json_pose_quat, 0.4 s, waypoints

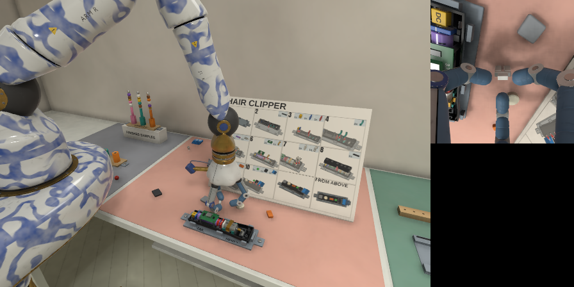R 333 -305 17, 0 0 -100, 97 -22 0, 30, tips 0 -23 133, 20 11 133, -20 12 133. Base. Camera -147 -520 467, 81 40 -44, 44 -90 -2
{"arm": {"position": [0.333, -0.305, 0.017], "rotation": [0.001, 0.782, 0.623, 0.001], "gripper": 0.030, "thumb": [0.000, -0.023, 0.133], "index": [0.020, 0.011, 0.133], "middle": [-0.020, 0.012, 0.133]}, "base": [0.000, 0.000, 0.000]}

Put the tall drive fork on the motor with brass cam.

{"arm": {"rotation": [0.002, 0.782, 0.623, 0.001], "gripper": 0.019, "thumb": [0.000, -0.017, 0.133], "index": [0.015, 0.009, 0.133], "middle": [-0.016, 0.009, 0.133]}}
